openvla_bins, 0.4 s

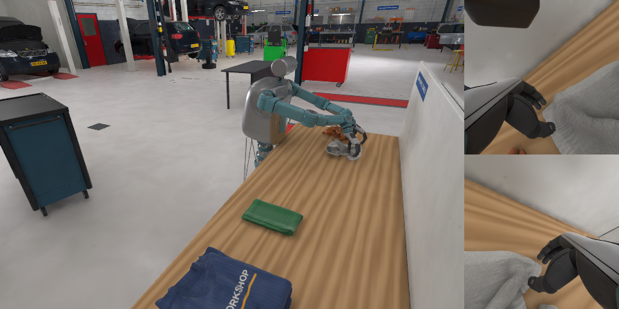R 788 -8 1702, 3 90 43, 28 41 -87, 39, tips 15 20 124, 21 74 125, 4 74 125. L 897 -88 1857, 5 89 45, -95 -10 30, 40, tips 15 -19 124, 21 -74 125, 4 -74 126. Base. Camera 1623, -3 -89 -45

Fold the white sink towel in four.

128 129 130 129 131 130 105 128 128 128 128 128 128 128 128 128 128 129 128 128 126 128 106 128 128 128 128 128 128 128 128 128 128 128 128
